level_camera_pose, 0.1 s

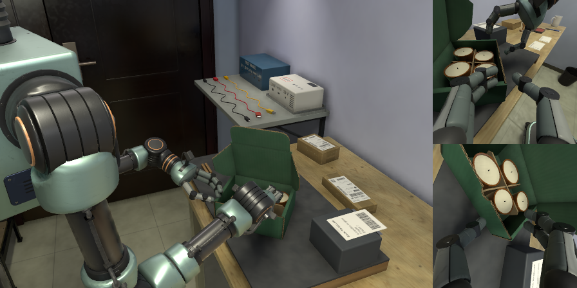R 118 628 783, 23 66 71, 58 -68 44, 65, tips 0 -41 145, 12 41 146, -12 41 147. L -27 624 856, 78 35 -51, -55 0 -84, 24, tips 0 21 146, 12 -20 147, -12 -20 147. Base. Camera 772, -1 47 88, 100 3 0
R529657446523566571558432544065t500500500i500500500m500500500 L493656464578535449445500416024t500500500i500500500m500500500 B500500500

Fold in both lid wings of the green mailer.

R531654445524564573575440528065 L493657464578536448445499416025m500498501
